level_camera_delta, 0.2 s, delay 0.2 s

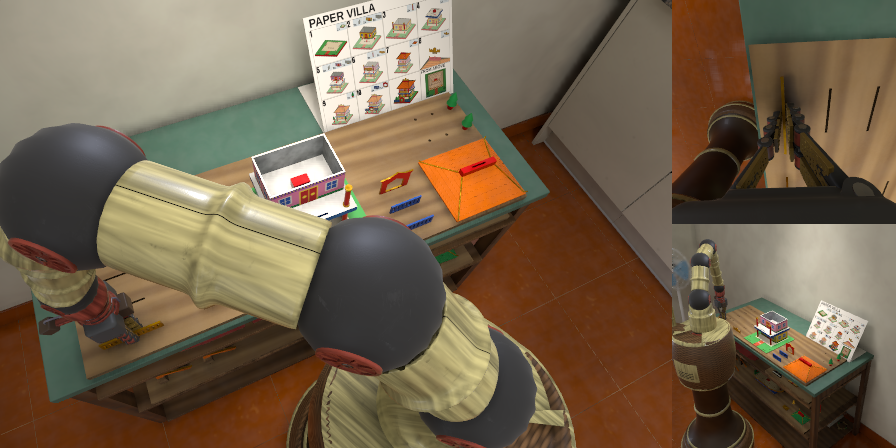R -368 943 236, 0 100 0, -42 0 91, 7. Base. Camera 984, 5 88 47, 100 -6 0

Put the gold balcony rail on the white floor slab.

R500495501500500500493 B500500500
